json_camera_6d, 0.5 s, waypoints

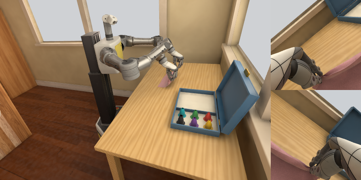R 277 -85 1144, 8 86 50, 91 14 -40, 0, tips 17 39 135, 25 52 135, 5 50 135, -11 46 60. L 371 -198 1318, 9 85 51, -90 -15 40, 0, tips 17 -40 135, 26 -53 135, 6 -52 136, -11 -47 60. Base. Camera 601, -9 -86 -51
{"right": {"position": [0.277, -0.085, 1.144], "rotation": [0.415, -0.490, 0.766, 0.906, 0.145, -0.398], "gripper": 0.000, "thumb": [0.017, 0.039, 0.135], "index": [0.025, 0.052, 0.135], "middle": [0.005, 0.050, 0.135], "ring": [-0.011, 0.046, 0.060]}, "left": {"position": [0.371, -0.198, 1.318], "rotation": [-0.417, 0.499, -0.760, -0.905, -0.147, 0.400], "gripper": 0.000, "thumb": [0.017, -0.040, 0.135], "index": [0.026, -0.053, 0.135], "middle": [0.006, -0.052, 0.136], "ring": [-0.011, -0.047, 0.060]}, "base": [0.000, 0.000, 0.000]}

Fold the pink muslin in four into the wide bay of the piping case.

{"right": {"position": [0.337, -0.040, 1.139], "rotation": [0.414, -0.495, 0.764, 0.905, 0.135, -0.403], "gripper": 0.000, "thumb": [0.018, 0.059, 0.128], "index": [0.022, 0.043, 0.132], "middle": [0.005, 0.043, 0.131], "ring": [-0.011, 0.045, 0.061]}, "left": {"position": [0.432, -0.153, 1.314], "rotation": [-0.416, 0.496, -0.762, -0.904, -0.136, 0.405], "gripper": 0.000, "thumb": [0.019, -0.061, 0.127], "index": [0.023, -0.043, 0.131], "middle": [0.006, -0.042, 0.130], "ring": [-0.011, -0.046, 0.060]}, "base": [0.000, 0.000, 0.000]}
